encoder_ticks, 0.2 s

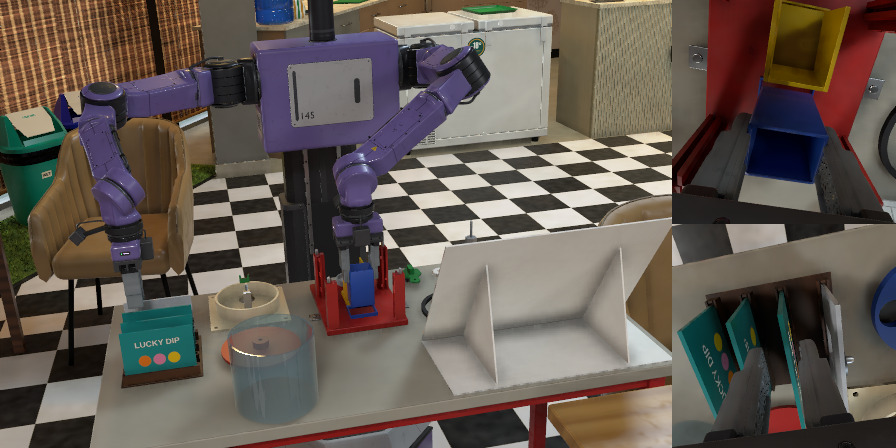R joints 93 70 71 83 -63 -83 -54, 525 -473 132, 5 0 -100, -100 1 -5, 26. L joints 99 4 57 80 -54 -72 89, 487 -28 104, 0 0 -100, 2 100 0, 49. Torso joints 785. Base. Camera 1896 -327 770, -92 17 -36, 20 98 -5
3101,2848,2850,2987,1329,1099,1439,26,3173,2088,2701,2962,1431,1234,3058,49,785,0,0,2048

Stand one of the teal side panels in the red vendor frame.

3091,2844,2844,2985,1316,1117,1436,26,3163,2084,2697,2952,1425,1241,3053,39,785,0,0,2048
